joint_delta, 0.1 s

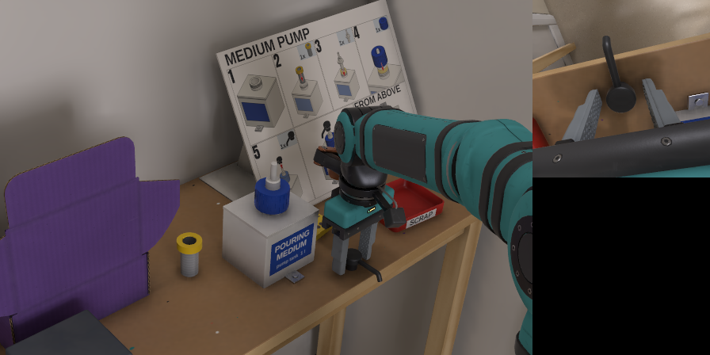R joints 40 3 112 0 65 -30, 515 -377 818, 0 0 -100, 17 99 0, 50. Camera 20 561 1639, 49 -68 -54, -79 -61 5

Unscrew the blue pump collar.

R501486463500551514500
